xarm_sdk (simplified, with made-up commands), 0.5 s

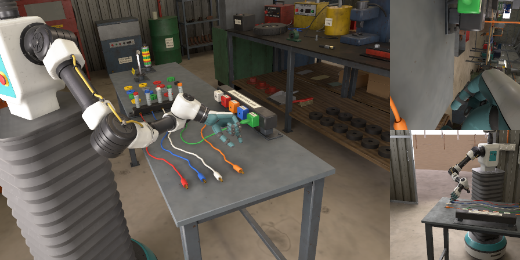R 333 -588 954, -18 -74 -65, 97 -23 -1, 14, tips 16 26 124, 15 68 125, 6 43 74, -10 40 66, -21 39 60. Base. Camera -476 -1048 1474, 70 55 -44, 58 -81 -9
arm.set_servo_cartesian([333.2, -588.4, 953.9, -178.9, 49.3, 77.4])
arm.set_gripper_position(126)
arm.move_thumb(15.7, 26.3, 124.0)
arm.move_index(14.9, 67.6, 125.2)
arm.move_middle(6.2, 43.5, 74.3)
arm.move_ring(-9.6, 40.0, 66.3)
arm.move_little(-21.1, 38.8, 59.7)
base.move(0.0, 0.0, 0.0)

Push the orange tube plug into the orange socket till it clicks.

arm.set_servo_cartesian([304.2, -601.9, 919.6, -179.8, 49.2, 63.4])
arm.set_gripper_position(121)
arm.move_thumb(15.9, 26.7, 124.0)
arm.move_index(14.4, 67.3, 125.0)
arm.move_middle(6.1, 43.6, 74.6)
arm.move_ring(-9.7, 40.0, 65.6)
arm.move_little(-20.8, 38.7, 59.8)
base.move(-0.1, 0.0, 0.0)
